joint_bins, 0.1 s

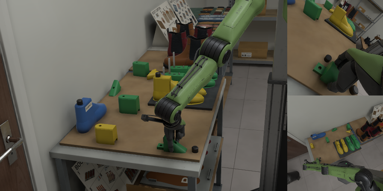R joints 46 21 20 -103 155, 451 -413 32, 0 0 -100, -100 -8 0, 38, tips 15 20 125, 24 74 125, 6 71 126, -10 40 66. Torso joints 860. Base. Camera 1528 -38 746, -83 -37 -41, -38 92 -7

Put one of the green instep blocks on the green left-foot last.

128 128 128 128 128 51 130 142 122 127 121 126 128 121 125 128 128 127 128 128 128 128
